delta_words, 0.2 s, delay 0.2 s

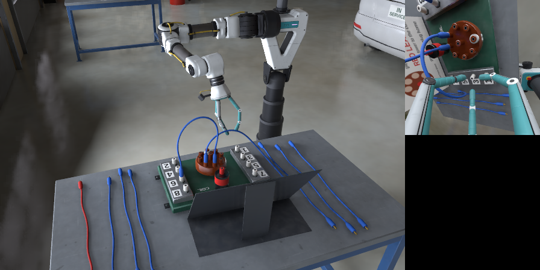R 110 751 1206, 25 92 -29, 45 16 88, 38, tips 0 -25 199, 22 13 199, -22 13 199. Base. Camera 935, 0 54 84, 100 1 0

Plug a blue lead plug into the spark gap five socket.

R right 116 down 10 near 20 tipnear 1 ccw 23 tipleft 9 close 1t500499500i500500500m501500500 B500500500
